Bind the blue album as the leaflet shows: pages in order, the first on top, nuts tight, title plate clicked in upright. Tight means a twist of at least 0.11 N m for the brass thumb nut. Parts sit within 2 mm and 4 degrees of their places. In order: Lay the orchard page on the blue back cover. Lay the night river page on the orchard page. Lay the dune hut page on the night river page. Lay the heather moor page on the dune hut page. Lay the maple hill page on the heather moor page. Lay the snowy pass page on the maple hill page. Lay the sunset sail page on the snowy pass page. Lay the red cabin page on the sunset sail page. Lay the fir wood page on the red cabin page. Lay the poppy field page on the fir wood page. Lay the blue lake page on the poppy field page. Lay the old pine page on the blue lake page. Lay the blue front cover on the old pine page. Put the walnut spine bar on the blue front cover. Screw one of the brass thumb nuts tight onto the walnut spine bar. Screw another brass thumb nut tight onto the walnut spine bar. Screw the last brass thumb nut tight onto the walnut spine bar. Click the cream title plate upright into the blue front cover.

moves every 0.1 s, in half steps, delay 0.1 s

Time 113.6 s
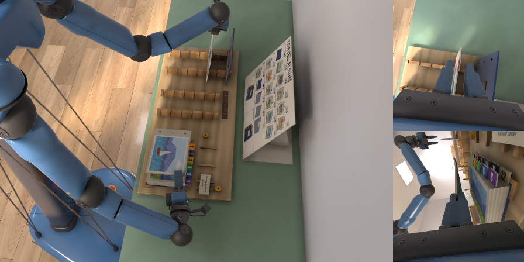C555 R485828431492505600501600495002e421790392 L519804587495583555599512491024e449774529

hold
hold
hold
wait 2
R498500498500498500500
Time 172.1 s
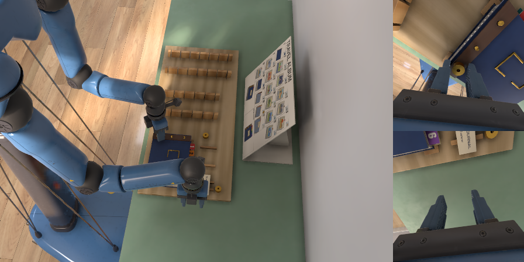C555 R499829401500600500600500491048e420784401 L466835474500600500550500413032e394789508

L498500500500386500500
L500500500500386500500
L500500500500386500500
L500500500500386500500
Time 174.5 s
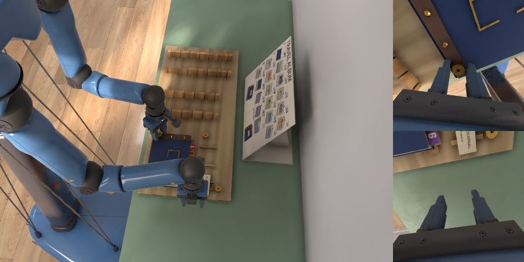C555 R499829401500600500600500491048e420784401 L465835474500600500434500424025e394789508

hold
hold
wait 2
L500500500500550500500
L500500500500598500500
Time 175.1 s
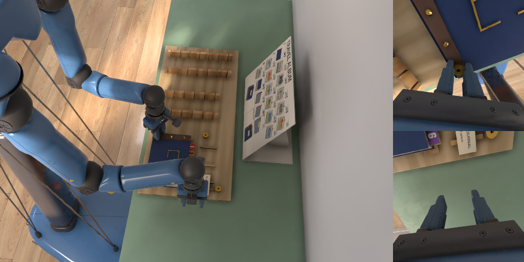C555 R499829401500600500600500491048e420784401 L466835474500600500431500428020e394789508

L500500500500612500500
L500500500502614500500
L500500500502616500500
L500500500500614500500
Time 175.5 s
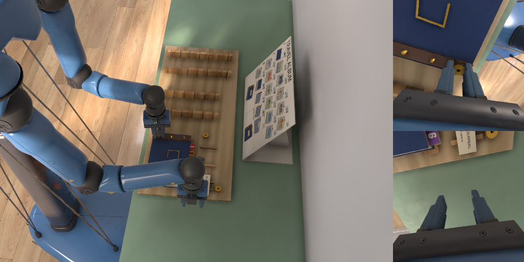C555 R499829401500600500600500491048e420784401 L466835474500600500400500495020e394789508

L500500500500614500500
L500500500500614500500
L500500500500614500500
L500500500500616500500
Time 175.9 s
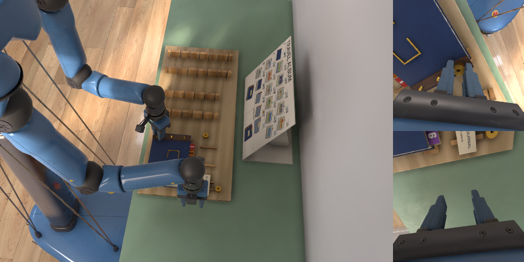C555 R499829401500600500600500491048e420784401 L466835474500600500441500581020e394789508

L500500500502614500500
L500500500502614500500
L500500500500614500500
L500500500500614500500
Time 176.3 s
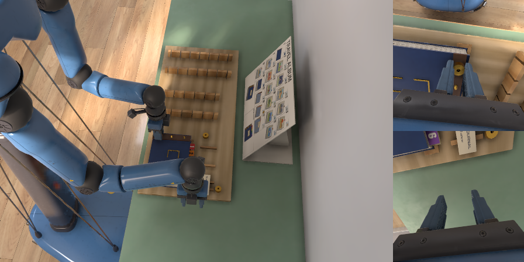C555 R499829401500600500600500491048e420784401 L466835474500600500526500597020e394789508

L500500500500614500500
L500500500500616500500
L500500500500616498500
L500500500500614498500
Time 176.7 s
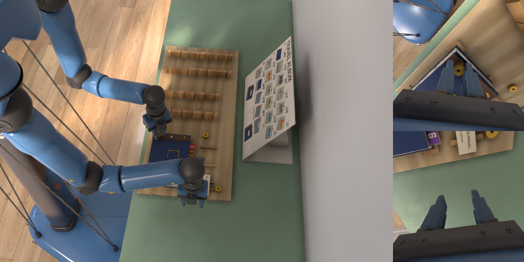C555 R499829401500600500600500491048e420784401 L466835474500600500591500541020e394789508

L500500500502614500500
L500500500502614500500
L500500500500614500500
L500500500500614500500
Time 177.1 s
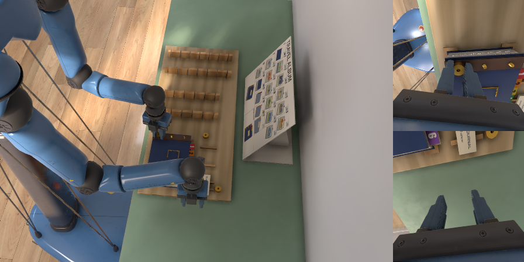C555 R499829401500600500600500491048e420784401 L466835474500600500594500466020e394789508

L500500500500614500500
L500500500500614500500
L500500500500614500500
L500500500500606500511
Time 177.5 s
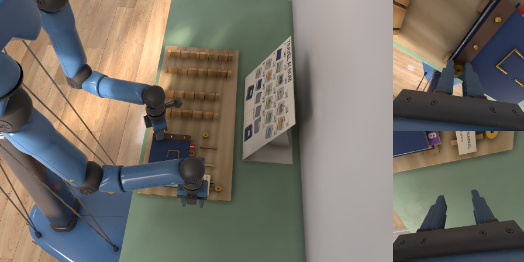C555 R499829401500600500600500491048e420784401 L466835474500600500523500403020e394789508

L500500500500568500500
L500500500500524500500
L500500500500504500500
hold
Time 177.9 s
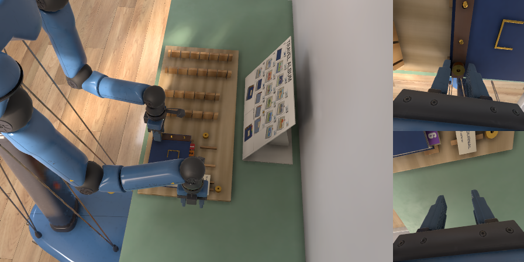C555 R499829401500600500600500491048e420784401 L466835474500600500482500402031e394789508

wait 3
L500500500500452500500
L500500500500402500500
L500500500500386498500
L500500500500386498500
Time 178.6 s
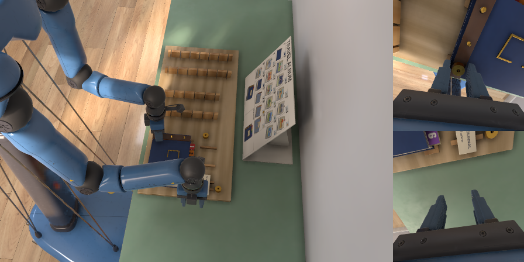C555 R499829401500600500600500491048e420784401 L466835474500600500519500402031e394789508

L498500500500386500500
L498498500500386500500
L500498500500386500500
L500500500498386500500
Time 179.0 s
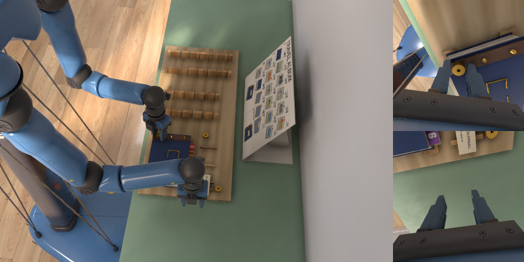C555 R499829401500600500600500491048e420784401 L465835474500600500582500443031e394789508

L500500500498386500500
L500500500500386500500
L500500500500386500500
L500500500500386500500
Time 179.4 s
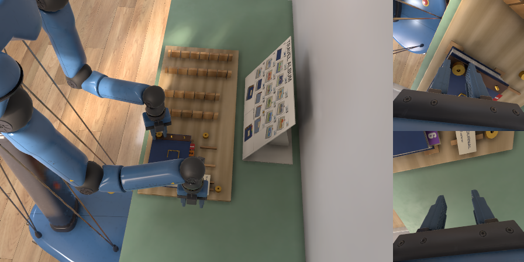C555 R499829401500600500600500491048e420784401 L466835474500600500596500527031e394789508

L500498500500386500500
L500498500498386500500
L500500500498386500500
L498500500500386500500
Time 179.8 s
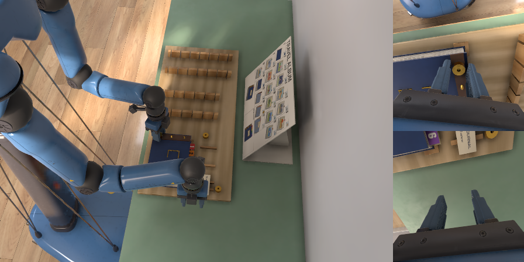C555 R499829401500600500600500491048e420784401 L466835474500600500530500595031e394789508

L498500500500386500500
L500500500500394500469
L500500500500432500500
hold
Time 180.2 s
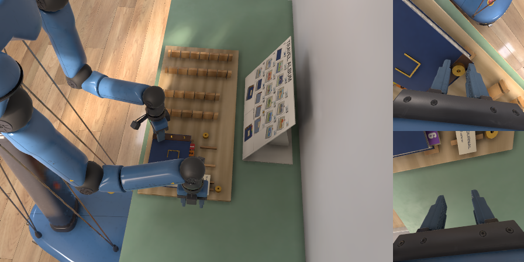C555 R499829401500600500600500491048e420784401 L465835474500600501448500585031e394789508

L500498500498496500500
hold
hold
hold
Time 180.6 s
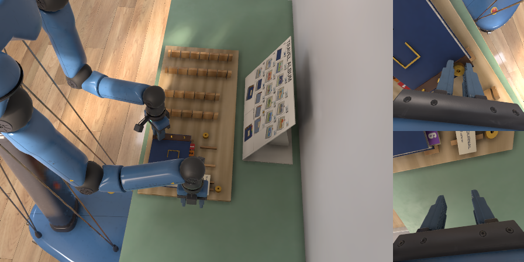C555 R499829401500600500600500491048e420784401 L465835474500600500438500579020e394789508

hold
L500498500500546500500
L500498500500594500500
L500498500500608500500
L500498500500608500500
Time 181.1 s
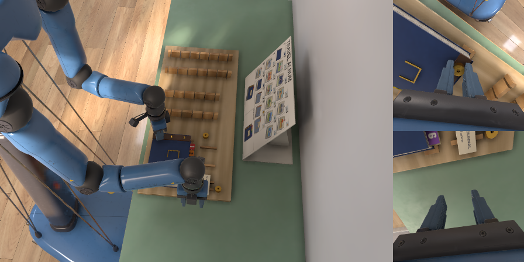C555 R499829401500600500600500491048e420784401 L465835474500600500470500595020e394789508

L500498500500608500500
L500498500500608500500
L500498500500608500500
L500498498500608500500
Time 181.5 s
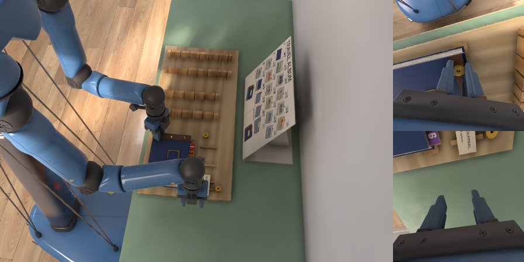C555 R499829401500600500600500491048e420784401 L465835474500600500550500586020e394789508

L500498498500608500500
L500498498500610500500
L500498498500608500500
L500498498500608500500
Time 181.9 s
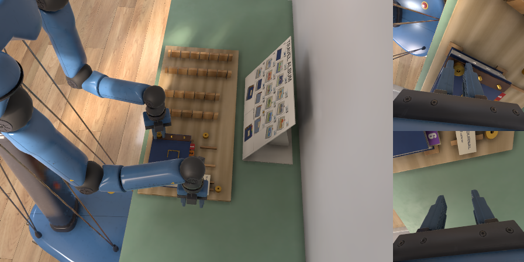C555 R499829401500600500600500491048e420784401 L466835474500600500599500510020e394789508

L500498498500610500500
L500498500500608500500
L498498500500598500500
L500498500500584498500
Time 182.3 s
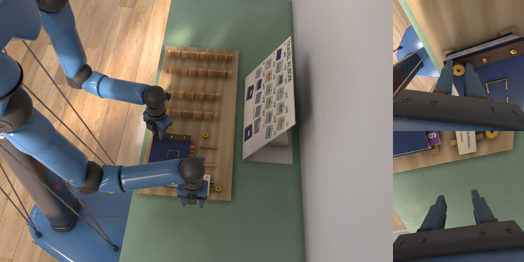C555 R499829401500600500600500491048e420784401 L466835474500600500576500436022e394789508

L500498500500566498500
L500498500500548500500
L500500500500528500500
L500500500500512500500
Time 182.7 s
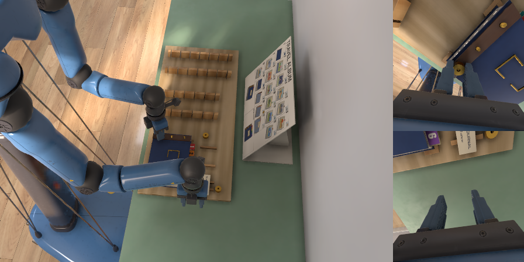C555 R499829401500600500600500491048e420784401 L466835474500600500542500409021e394789508

hold
L498500500500504500500
L498500500500504500513
hold
hold
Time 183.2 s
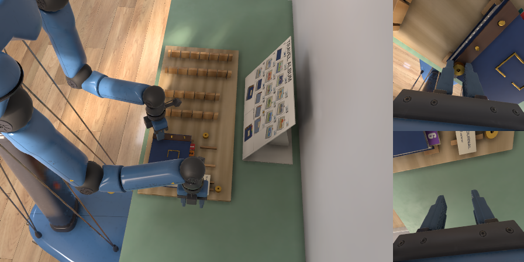C555 R499829401500600500600500491048e420784401 L466835474500600500540500409022e394789508

hold
L500498500
L500492500
L502484500500498500500
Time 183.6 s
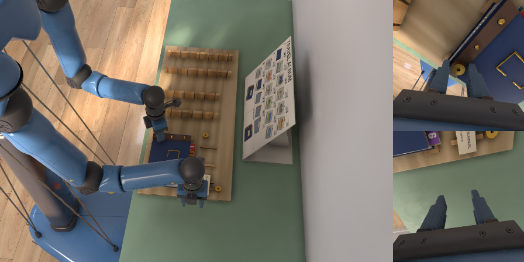C555 R499829401500600500600500491048e420784401 L465835474500600500539500408034e394789508

L508476501500488500500
L516474503500476500500
L524480502500460500500
L530488503500448500500
